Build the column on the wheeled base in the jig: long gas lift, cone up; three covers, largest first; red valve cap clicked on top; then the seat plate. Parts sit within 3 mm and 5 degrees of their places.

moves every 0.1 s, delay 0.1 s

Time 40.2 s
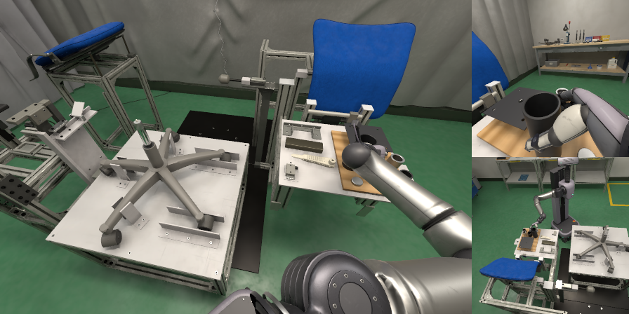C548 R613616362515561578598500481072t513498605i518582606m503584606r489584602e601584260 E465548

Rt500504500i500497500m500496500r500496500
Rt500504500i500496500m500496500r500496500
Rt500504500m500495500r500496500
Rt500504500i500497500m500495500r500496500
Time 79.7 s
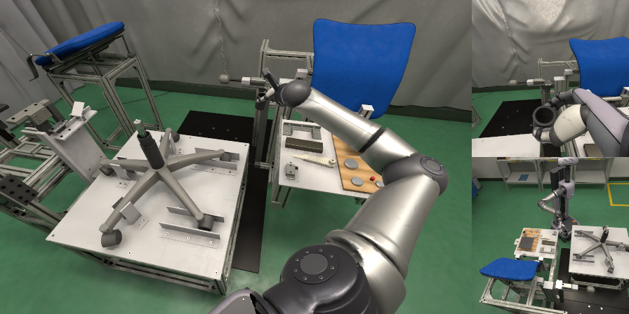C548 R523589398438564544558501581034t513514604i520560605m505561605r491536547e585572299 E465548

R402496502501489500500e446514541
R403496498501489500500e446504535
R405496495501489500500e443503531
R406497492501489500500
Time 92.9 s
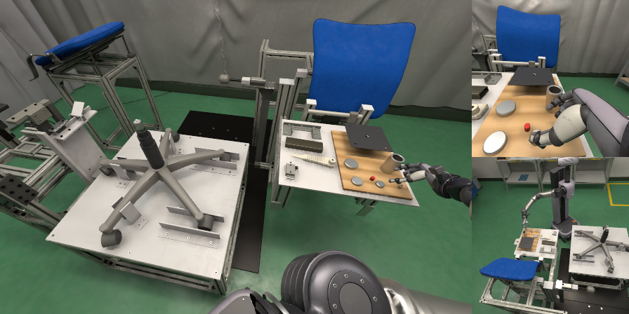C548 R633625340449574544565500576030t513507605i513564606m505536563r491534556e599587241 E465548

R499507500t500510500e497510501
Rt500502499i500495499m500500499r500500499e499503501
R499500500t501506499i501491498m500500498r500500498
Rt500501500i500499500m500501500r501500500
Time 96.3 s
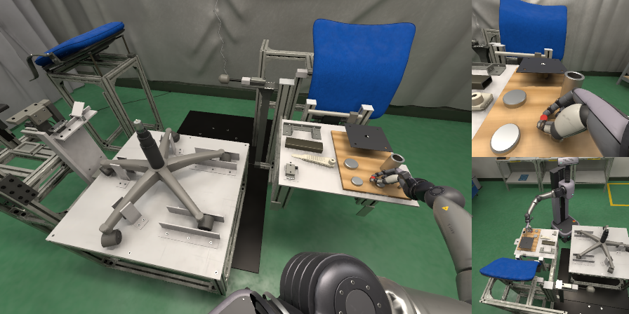C548 R626638346449574544565500576002t512527604i513548606m505536560r492534554e598594244 E465548

Ri501491497r500500498
Rm500500497r500500498
hold
R499498500m500500497r500500498
R499490500
R499479500m500500498r500501498
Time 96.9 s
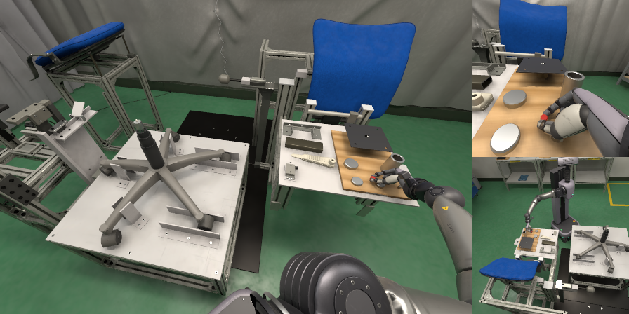C548 R626638346449574544565500576002t512527604i513548606m505537556r492534550e598594244 E465548

R499461501
R497446502m500501498r500501498
R492434506e506464497
R483430511
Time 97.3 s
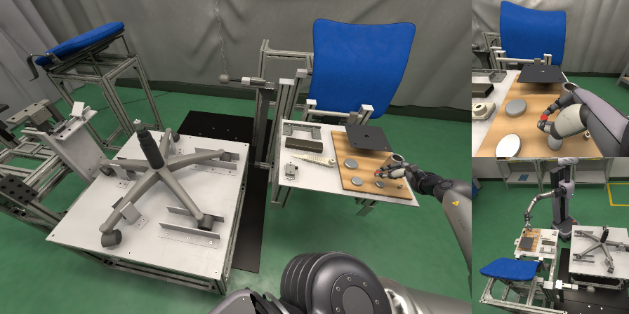C548 R626628346449574544565500576002t512527604i513548606m505537554r492535548e599589243 E465548

R468436522500498500500
R453447533500496500500
R439463544500495500500
R431477550500495500500e502470535
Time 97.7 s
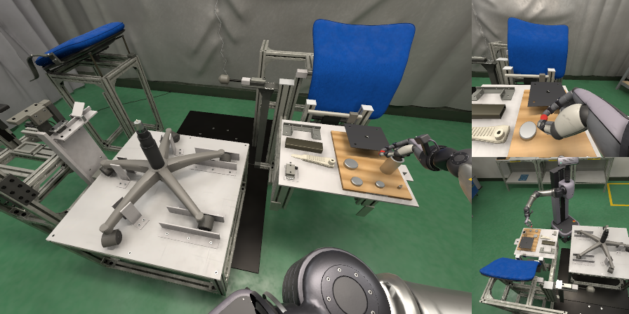C548 R618607352449575543564500577003t512527604i513548606m505538553r492535547e601577244 E465548

R425487552500495500500
R422492551500494500500
R419494549500494500500
R417495546501494500500
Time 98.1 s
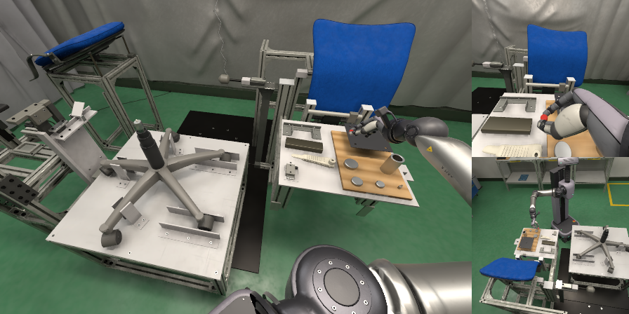C548 R598601366447575540560500580003t512527604i513548606m505538553r492535547e602568257 E465548

R416495543501494500500
R414496540501494500500
R413496536500494500500
R412495533500495500500
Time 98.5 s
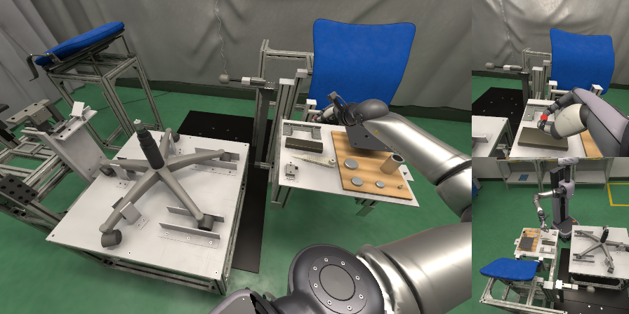C548 R568599383444575535553500584003t512527604i513548606m505538553r492535547e599567274 E465548

R411495528501495500500
R410496524501494500500
R408497520501494500500
R408497517500494500500
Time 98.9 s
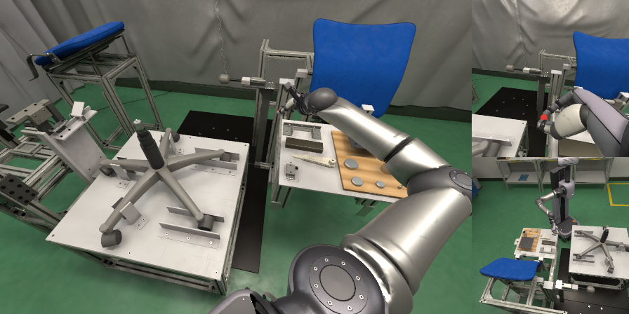C548 R543598392442575532549500587003t512527604i513548606m505538553r492535547e590571292 E465548

R407497512500494500500e453514547
R407497508500494500500e449513543
R406499503501494500500e446514539
R407499500501494501500
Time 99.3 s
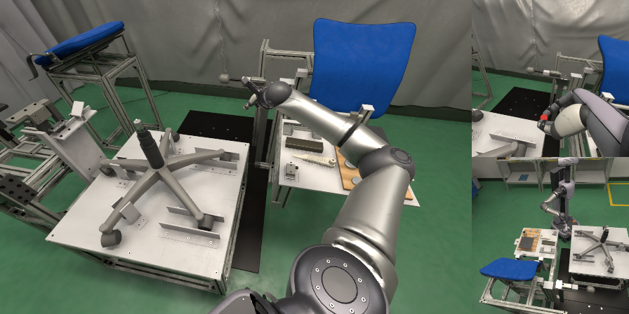C548 R509597398440575527541500591003t512527604i513548606m505538553r492535547e576575308 E465548

R407500496501494501500
R407500493500495500500
R407500488500495500500
R407500485500495500500e433504515
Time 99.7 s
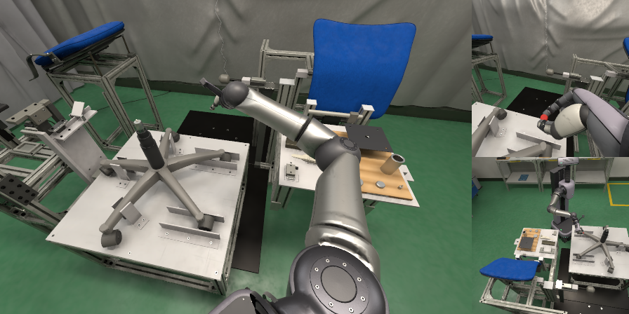C548 R479598397438575523535500594003t512527604i513548606m505538553r492535547e557579319 E465548

R408500481501494500500e429503511
R410500479501494500500e429501505
R415500479501495500500e430500499
R423500480501496500500
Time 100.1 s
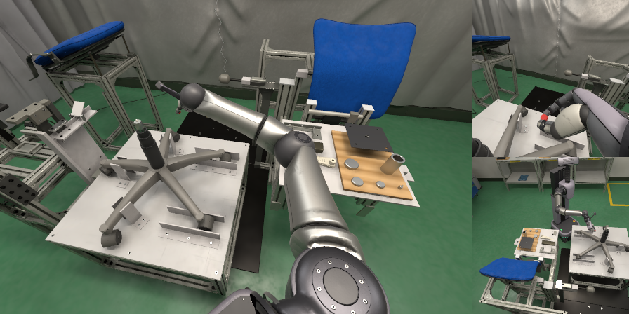C548 R448598392437575519529500596003t512527604i513548606m505538553r492535547e534579323 E465548

R439500484500497500500
R456500488500497500500
R475499493
hold
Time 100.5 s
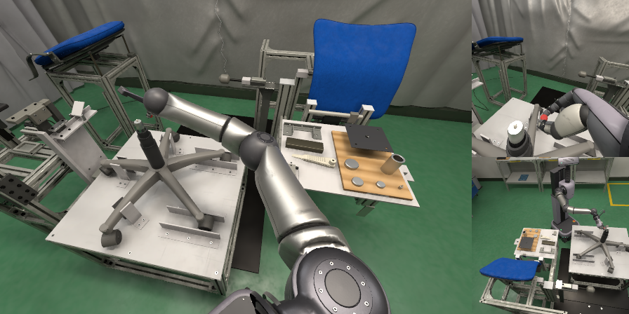C548 R427598387436575516525500597003t512527604i513548606m505538553r492535547e515578321 E465548

hold
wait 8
R500499498
hold
hold
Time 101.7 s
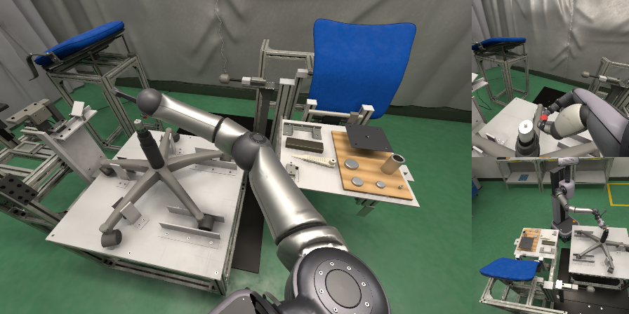C548 R424598386436575516524500597003t512527604i513548606m505538553r492535547e512578321 E465548

R500498498
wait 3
R499499498
R497499498
R495499498
R494499497
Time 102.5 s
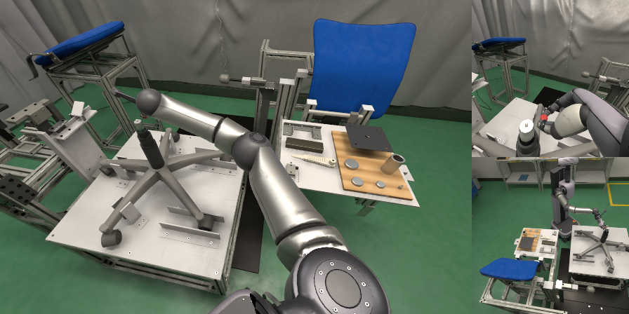C548 R423598386436575516524500597003t512527604i513548606m505538553r492535547e512578321 E465548

R493499497
R493499497
R493499498
R493499497
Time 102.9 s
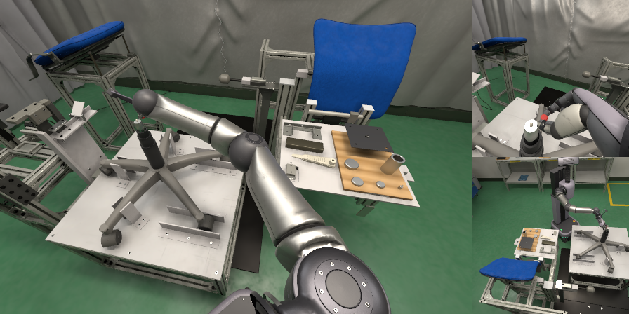C548 R421598386436575516524500597003t512527604i513548606m505538553r492535547e510577320 E465548

R493499497
R493499497
R493499498
R493499498
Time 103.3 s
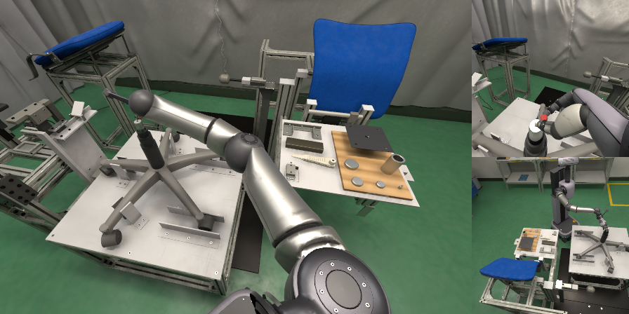C548 R419598385436575516524500597003t512527604i513548606m505538553r492535547e508577319 E465548

R493499497
R493498497
R495499497t502509498r500501499
R496501498
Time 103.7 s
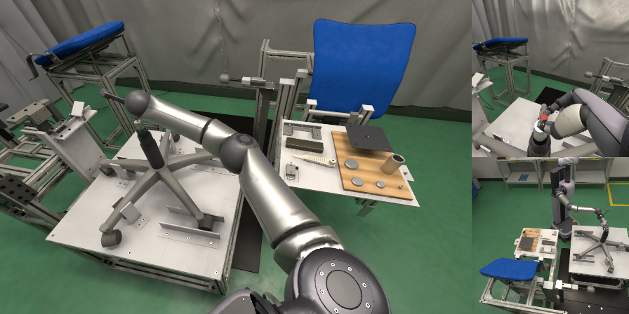C548 R417598385436575516524500597003t512527604i513548606m505538553r492535547e505577318 E465548

R498504498
R499505499
R500505499
R500505499
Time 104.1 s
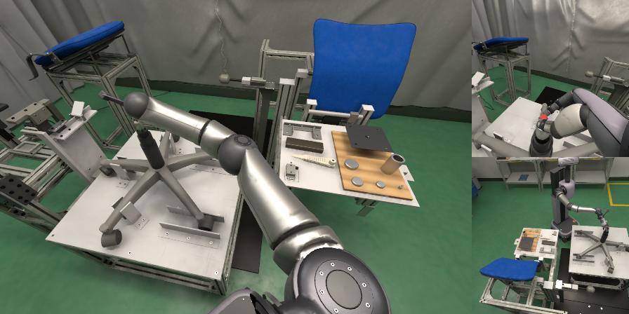C548 R416600384436575516524500597003t513527605i513548606m505538553r492536546e504577318 E465548

R501504499
hold
hold
hold
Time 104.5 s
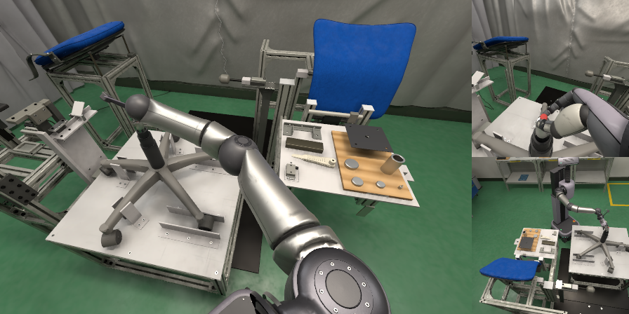C548 R416601385436575516524500597003t514527605i513548606m505538553r492536546e505578318 E465548

hold
hold
Rt500505499i501496499
Rt499500500i500499500
R499500499t500498500i500501500
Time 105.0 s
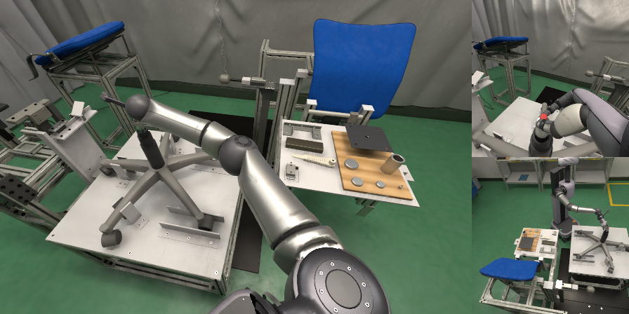C548 R416601385436575516524500597003t514527605i513548606m505538553r492536546e505578318 E465548

Rt500497500i499503500
Rt500497500i499504500
Rt500496500i499507500m500500502r500499502
Rt500499500m500500503r500498505
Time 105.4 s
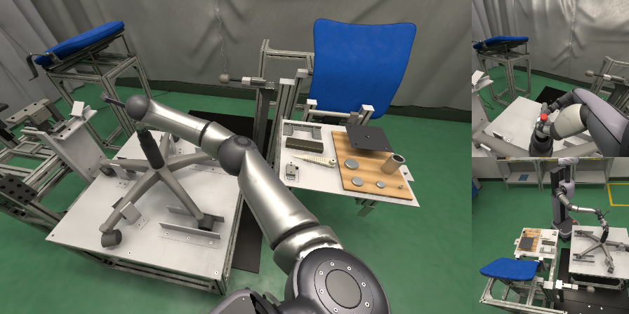C548 R416602385436575516524500597008t514523605i513551606m505538553r492536546e504578318 E465548

Rt499500500m500500504r500498505
Rm500499506r500499505
Rr500500504
R500496499m500500504r500500503
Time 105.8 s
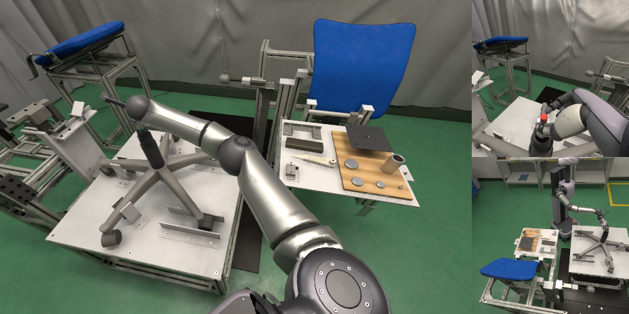C548 R416602385436575516524500597011t513523605i512556606m505537559r492534553e504578318 E465548

R500490499m500500502r500500502
R501486501m500500502
R502485504
R503489508
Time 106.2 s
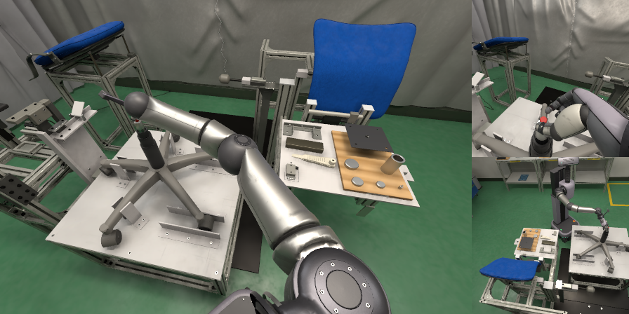C548 R416599385436575516524500597011t513523605i512556606m505536562r492534555e504577318 E465548

R503496511
R503502510
R502507506
R502509501
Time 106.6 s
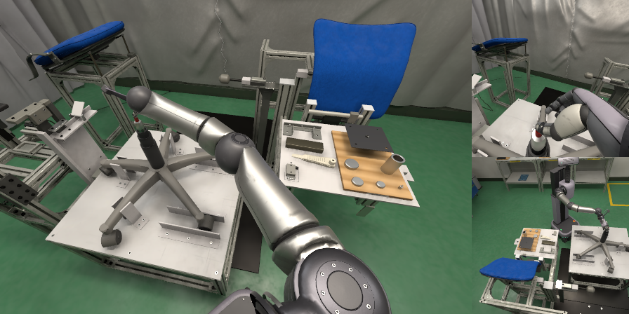C548 R417598388436575516524500597011t513523605i512556606m505536562r492534555e503575317 E465548

R502512499
R502515499
R501517500t495500499
R500516500t492500499
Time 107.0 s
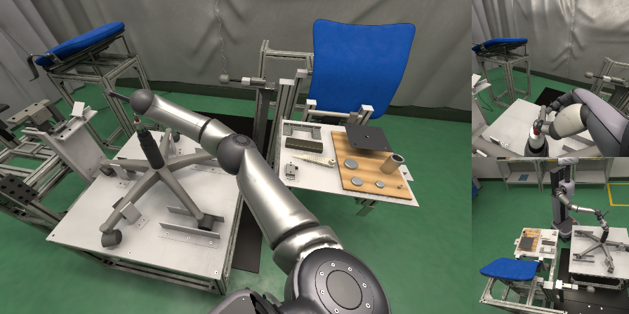C548 R417600389435574516524500597010t519523605i512556606m505536562r492534555e503576318 E465548

R500515501t489499500
R500511501
R499506502t486497501
R498500502t485496501
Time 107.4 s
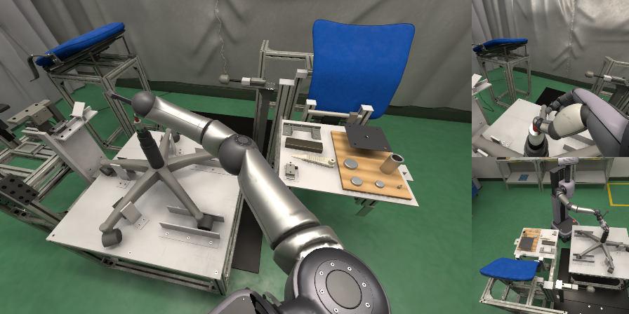C548 R418600389434574516524500597008t522525603i512556606m505536562r492534555e504577319 E465548

R497493502t483496501
R497489501t482497500
R498487500t484498499
R499488499
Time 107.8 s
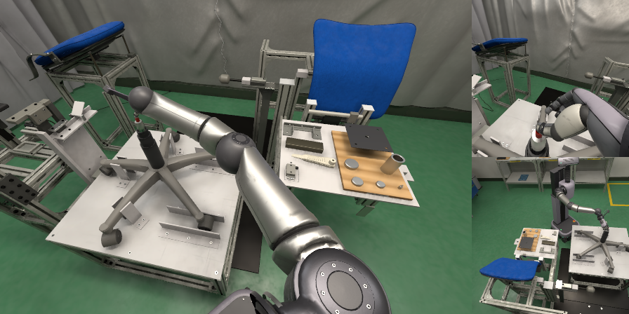C548 R417597389435575516524501597011t509522605i512556606m505536562r492534555e503575317 E465548

R500491499t494499499
Rt506501500
Rt510501501
Rt510501501
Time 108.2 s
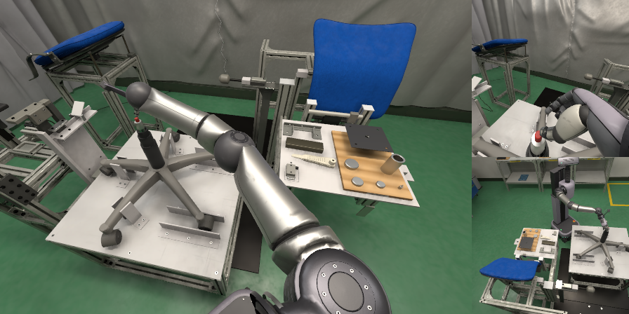C548 R417595389436575516524500597012t505522604i512556606m505536562r492534555e502574317 E465548

hold
R501498498
R508496497501501501500
R519493496500502502500
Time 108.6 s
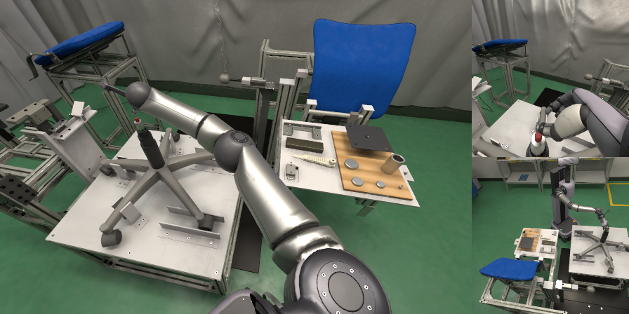C548 R417595389436575516524500597011t512523605i512556606m505536562r492534555e502574317 E465548

R536493499500507505500
R550495502499512508500e553514515
R559500506499517511500e558518512
R561503508499519514500e557518508
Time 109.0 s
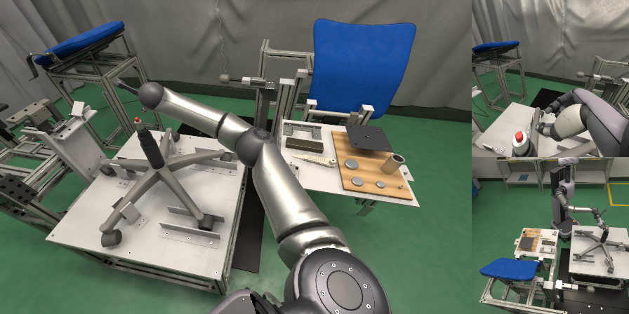C548 R429593389433571521532502595011t512523605i512556606m505536562r492534555e514575321 E465548

R561505509499521515500e553516504
R560506510499521515500
R560507510499522515500
R559507509499522515500
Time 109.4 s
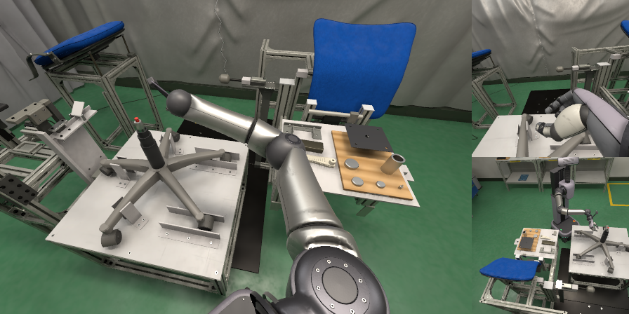C548 R446594392429561535550509586011t512523605i512556606m505536562r492534555e532581323 E465548

R558507508499522516500
R557506508499521516500
R557507507499521515500e535509491
R556507506500521515500
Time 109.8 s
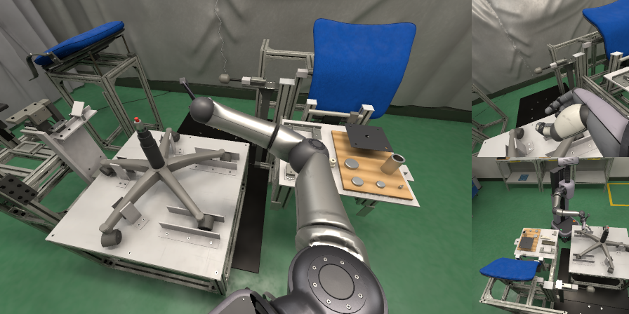C548 R468597397430547554569522569011t512523605i512556606m505536562r492534555e546583322 E465548

R555507505500522515500
R555506504501522515500
R554506503501522515500
R553506502501521515500
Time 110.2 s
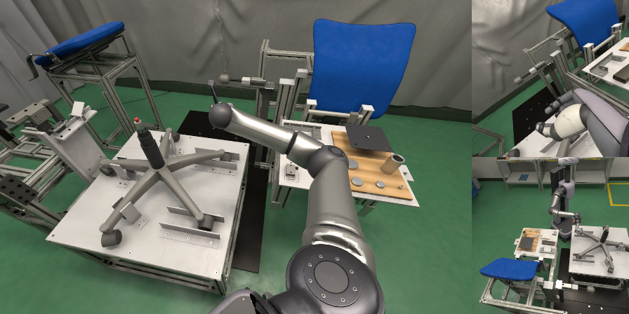C548 R487599399438536570579535551011t512523605i512556606m505536562r492534555e556586318 E465548

R552507501502521515500
R551507500502521515500
R551507499502522515500
R550506499502522515500
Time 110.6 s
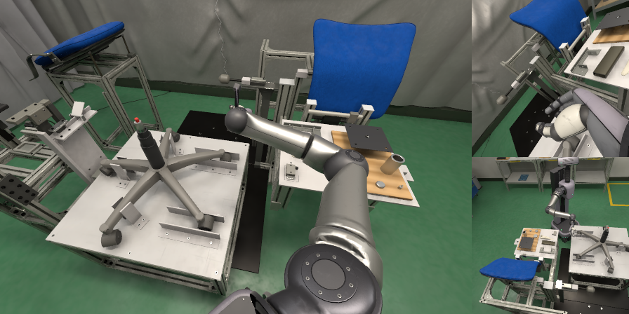C548 R504601400452525584581549532011t512523605i512556606m505536562r492534555e565585314 E465548

R549506498503522515500
R548506497503522515500
R547506496503522515500e516498489
R547506495503522515500
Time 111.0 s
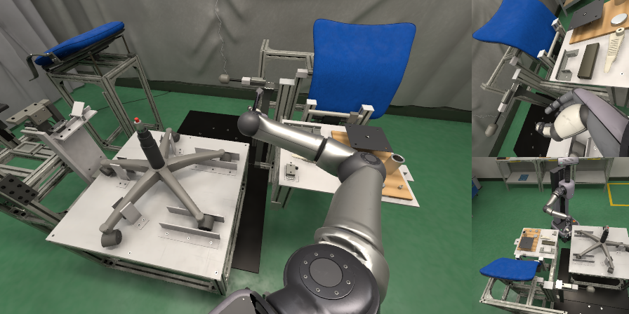C548 R519603400468516593578560516011t512523605i512556606m505536562r492534555e572583311 E465548

R546506494504522514500
R545505494504522514500
R544505493504522514500
R544505492505522514500
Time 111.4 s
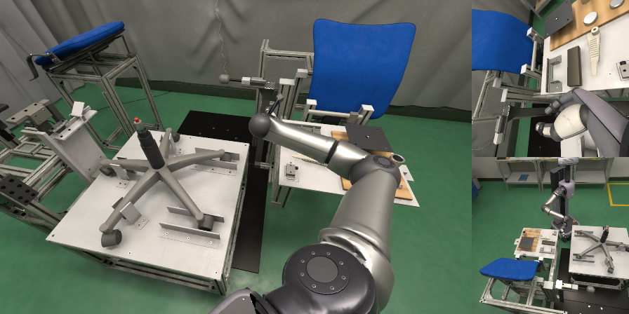C548 R537605399493508599567574499011t512523605i512556606m505536562r492534555e576582307 E465548

R543506491505522514500
R543506490505522513500
R542505489505522513500
R541505489505523513500
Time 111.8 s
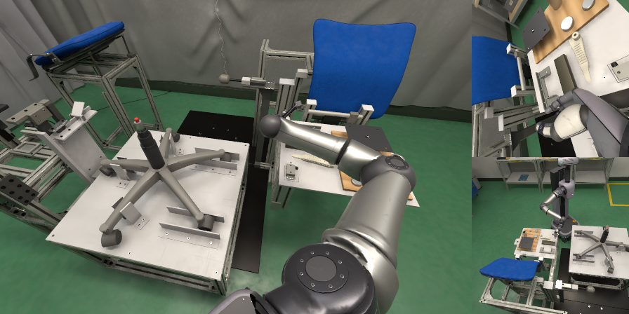C548 R553607396517503598553584488011t512523605i512556606m505536562r492534555e580580304 E465548

R540504488506523513500
R539505487506523513500
R539504486506522513500
R539504485506522512500
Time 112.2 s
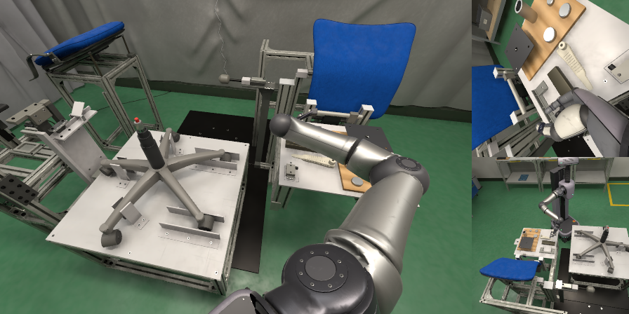C548 R567609392542501591536592482011t512523605i512556606m505536562r492534555e583577302 E465548

R538504485507522512500
R537505484507523512500
R536504483507523512500
R536504483507523512500
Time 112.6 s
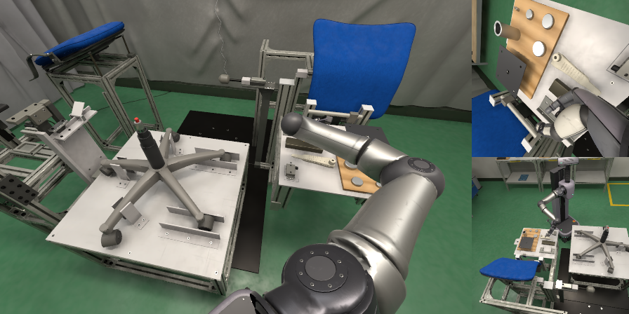C548 R580611387563502578518597483011t512523605i512556606m505536562r492534555e586574299 E465548

R536504482507523511500
R538505481507523511500
R540508481507523511500
R542512481507521511500e506489490
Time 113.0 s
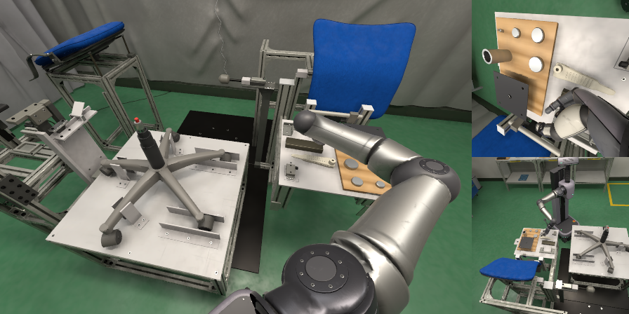C548 R593613380580506559501599488011t512523605i512556606m505536562r492534555e588572296 E465548

R537514484505516508500e505490492
R530514488503511505500
R517510493
R508505497
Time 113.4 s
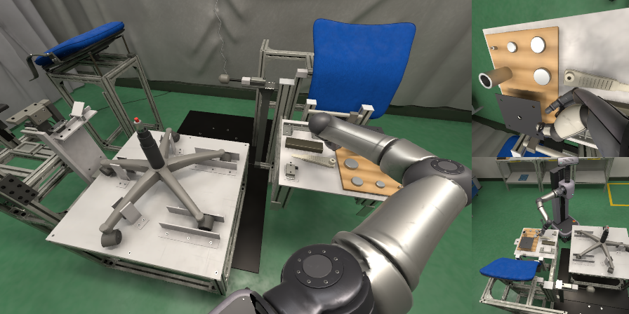C548 R604617375589510545492599494011t512523605i512556606m505536562r492534555e590569293 E465548

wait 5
R499500500
hold
hold
R499499500
hold
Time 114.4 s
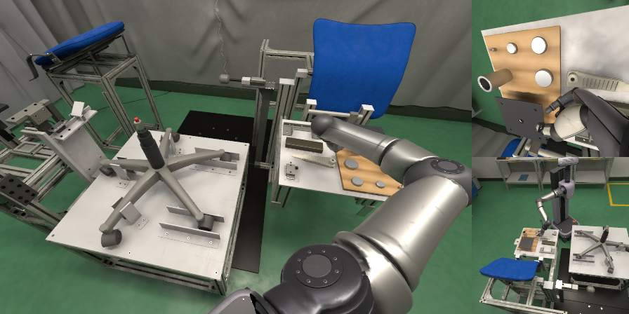C548 R607619375589511543491599495011t512523605i512556606m505536562r492534555e590568293 E465548

hold
Rt500499500i500501500m500500501
Rt500492501i500509501m499500507r500499505
Rt500481501i502521501m498511528r499500521
Rt500472499i502525499m498535539r498522542
Rt501475497i504522497m499546532r498552540
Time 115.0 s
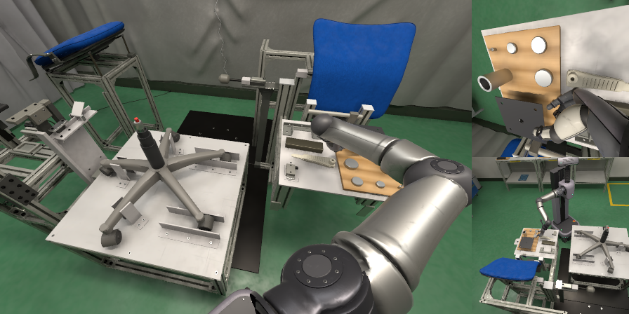C548 R607619375589511543491599495033t512510606i513572607m504540582r491532570e590568293 E465548

Ri504513497m500537513r499551523
Rm500523502r500530505
Rt500497500m500511500r500513498
Rr500507499
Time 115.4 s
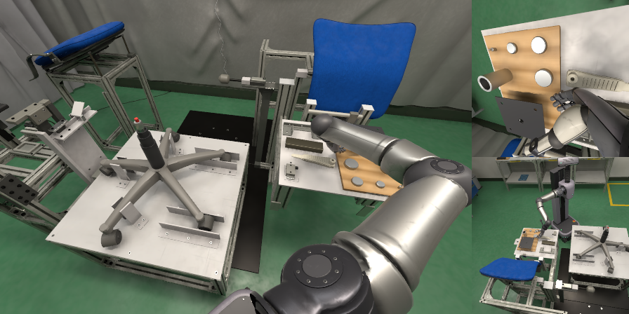C548 R607619375589511543491599495080t513490603i517588604m503586605r490584603e590568293 E465548

hold
hold
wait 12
R500504500t500507502i500495502m500497500r500497500
R502510500501500500500t500516502i500484502m500489500r500488500
